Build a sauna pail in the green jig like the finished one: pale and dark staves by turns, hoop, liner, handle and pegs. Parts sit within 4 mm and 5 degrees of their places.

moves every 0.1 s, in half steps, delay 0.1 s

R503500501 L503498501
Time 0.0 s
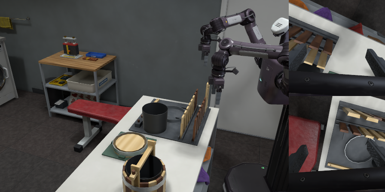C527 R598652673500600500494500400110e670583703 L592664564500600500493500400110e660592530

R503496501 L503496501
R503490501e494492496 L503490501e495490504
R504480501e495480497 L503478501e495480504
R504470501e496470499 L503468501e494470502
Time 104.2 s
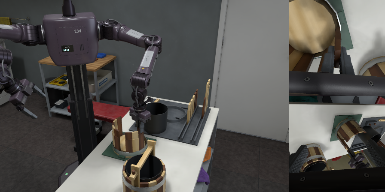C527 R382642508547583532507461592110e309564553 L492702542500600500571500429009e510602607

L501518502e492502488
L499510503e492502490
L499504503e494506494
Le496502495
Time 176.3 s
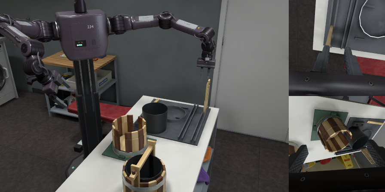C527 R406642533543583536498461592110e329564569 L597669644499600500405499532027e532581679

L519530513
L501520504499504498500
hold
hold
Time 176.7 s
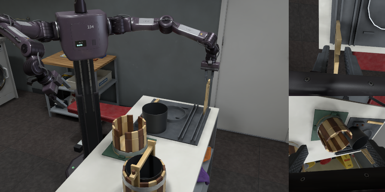C527 R406642532543583537498461592110e328564569 L602675647499600500408500538027e532586670

hold
hold
hold
L494498500
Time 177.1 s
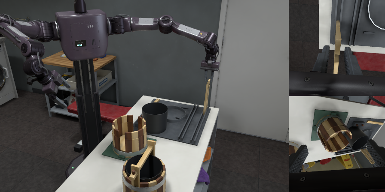C527 R406642532543583537498461592110e329564569 L602675647500600500408500538027e532586670

L490496501
L488496502
hold
hold
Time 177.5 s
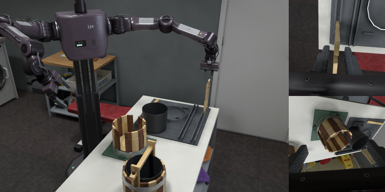C527 R406642532543583537498461592110e329564569 L601675647500600500408500538027e532586671

hold
L496518501
L496538501
L494556502
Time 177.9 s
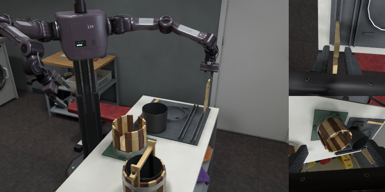C527 R406642532543583537498461592110e329564569 L601679647499600500408500538027e532588670

L497564503499500498473
L497554503
L496534501
L496514501
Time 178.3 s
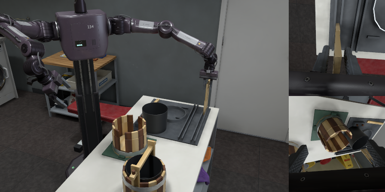C527 R406642532543583537498461592110e329564569 L601691647500600500408500538025e531593668

L494502502
L494498502500500500500
hold
hold
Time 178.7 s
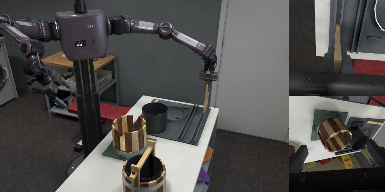C527 R406642532543583537498461592110e329564569 L601692647500600500408500538009e531595667

hold
hold
L494478502
L494454500
L485428494500496500500
